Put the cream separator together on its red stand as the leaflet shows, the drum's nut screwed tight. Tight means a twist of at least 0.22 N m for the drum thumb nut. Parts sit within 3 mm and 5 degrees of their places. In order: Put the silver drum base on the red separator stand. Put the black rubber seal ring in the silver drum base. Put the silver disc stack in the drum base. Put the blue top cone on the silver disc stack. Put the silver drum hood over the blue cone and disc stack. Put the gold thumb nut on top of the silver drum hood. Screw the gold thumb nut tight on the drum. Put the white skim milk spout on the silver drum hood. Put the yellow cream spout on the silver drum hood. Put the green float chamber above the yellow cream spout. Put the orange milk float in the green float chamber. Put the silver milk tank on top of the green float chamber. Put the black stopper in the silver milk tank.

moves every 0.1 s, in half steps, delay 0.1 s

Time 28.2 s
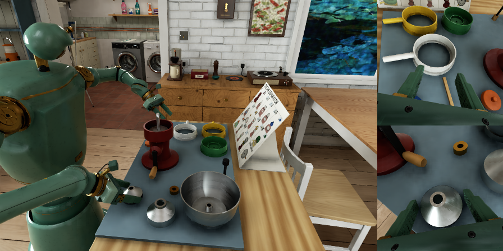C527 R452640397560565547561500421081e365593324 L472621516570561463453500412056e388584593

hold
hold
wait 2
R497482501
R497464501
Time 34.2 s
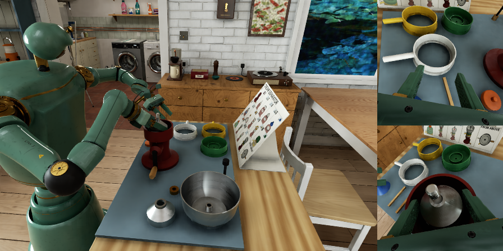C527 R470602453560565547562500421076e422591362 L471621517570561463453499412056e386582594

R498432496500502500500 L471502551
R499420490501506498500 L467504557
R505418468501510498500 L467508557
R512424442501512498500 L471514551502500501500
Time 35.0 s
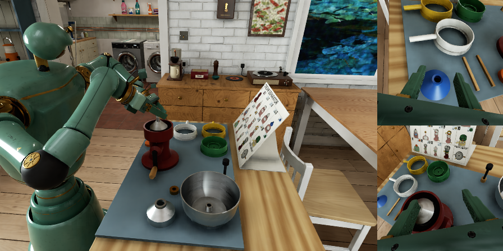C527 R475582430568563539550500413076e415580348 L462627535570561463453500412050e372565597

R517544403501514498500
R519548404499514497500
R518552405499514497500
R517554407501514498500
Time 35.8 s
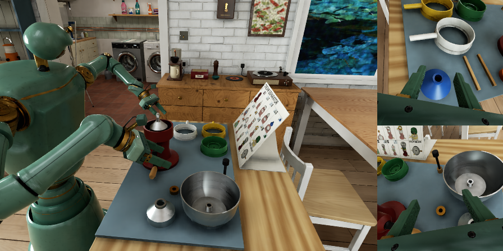C527 R482604391575560527534500406076e389591331 L462627535570561463453500412050e372565597

R506538459500508500500
R505532473501506498500
R502518485
R500506496
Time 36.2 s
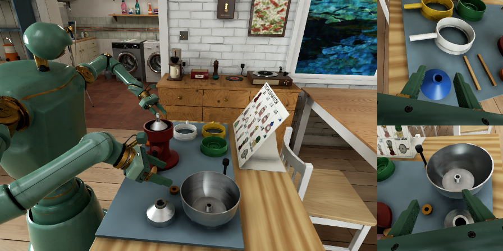C527 R484610384576560524530500404076e385593329 L462627535570561463453500412050e372565597

hold
hold
hold
hold
L504508498
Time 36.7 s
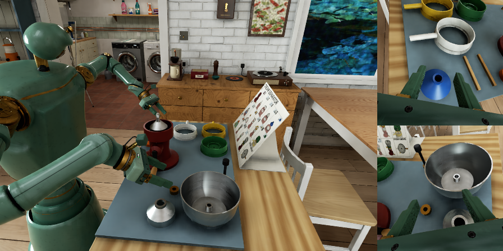C527 R484611384576560524530500404076e385593329 L462627535570561463453500412050e372565597

L510518495
L511526493
L506528494
L502522497500498500500
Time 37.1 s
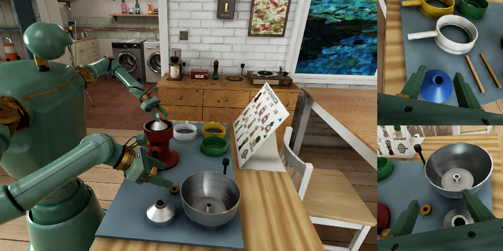C527 R484611384576560524530500404076e385593329 L464632533570561463453500412050e375570597

L498514499
L498508499
hold
hold
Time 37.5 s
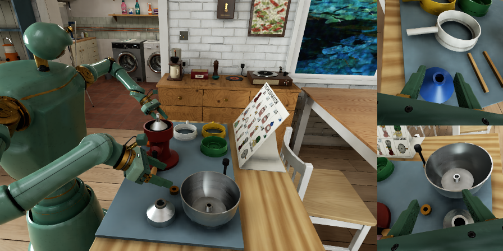C527 R484611384576560524530500404076e385593329 L464634533570561464454500411050e376572597

hold
L499498502500500500464
hold
hold
hold
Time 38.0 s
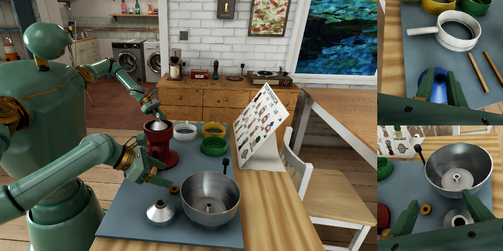C527 R484611384576560524530500404076e385593329 L464634533570562464454500411022e376571597

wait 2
L499482497500500500490
L500462496
L500446484
L501434468500502500500
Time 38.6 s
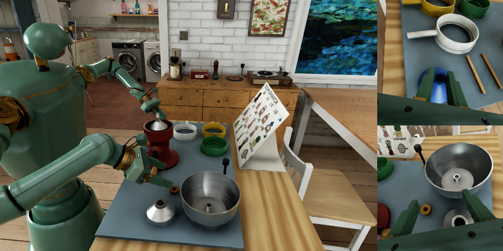C527 R484611384576560524530500404076e385593329 L464629532570562464454500411022e375569597

L504424448
L504422432
L506422422498502499500
L506426417
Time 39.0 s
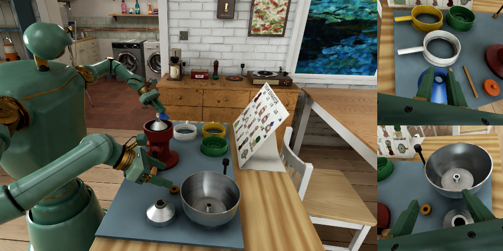C527 R484611384576560524530500404076e385593329 L465613520569562463453500412021e382576595

L506430414500502500500e599556465
L505430412
L505432412501502498500
L505436412500502500500
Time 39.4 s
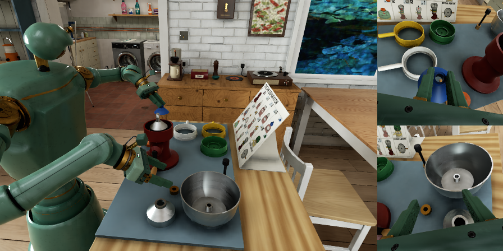C527 R484611385576560524529500404076e385593329 L467598502569561462452500412021e406585585

L504438409500502500500
L505438407
L505438407
L504440406500502500500e572440413
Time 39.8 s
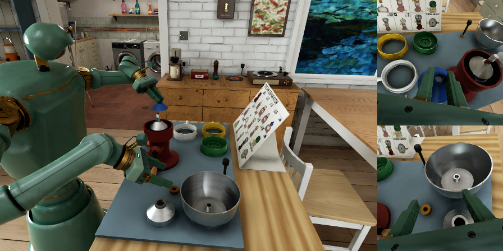C527 R484611384576560524529500404076e385593329 L468584482569561461451500413021e428580566

L503444403e555422421
L505452404498502499500e540420424
L504468409e529434426
L503488418498502499500e520450437
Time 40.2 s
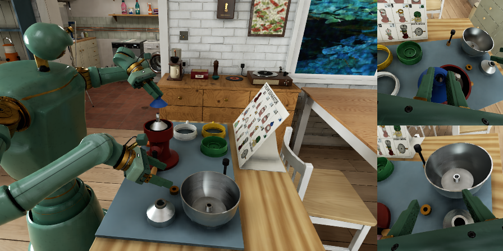C527 R484611384576560524529500404076e385593329 L469573461568561461450500413021e438563548

L502520447e510478464
L502544478e505508489
L499546497
L499536502
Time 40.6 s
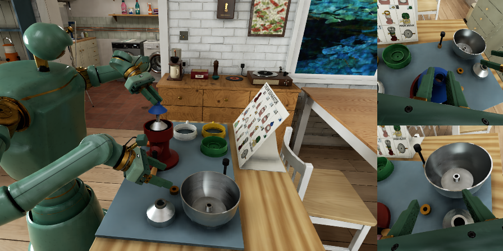C527 R484611384576560524530500404076e385593329 L470579451568561460449500414021e439562543

L499520502
hold
hold
hold
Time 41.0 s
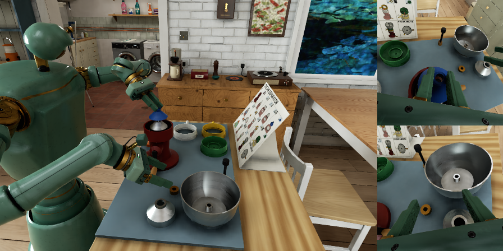C527 R484611384576560524530500404076e385593329 L470582451568561460449500414021e439564544

L497502501
L497508501502500501500e499492502
L497510501e498488503
L498508499e498490503
L498508499499500502500
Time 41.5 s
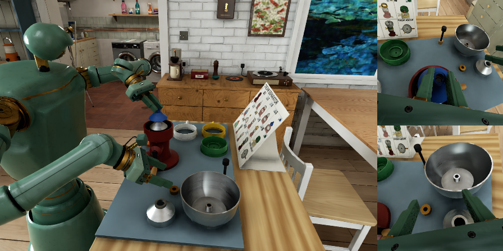C527 R484611384576560524530500404076e385593329 L470584451568562460449500414021e439562544

L498510499
L499514502
L499518502
L499522502
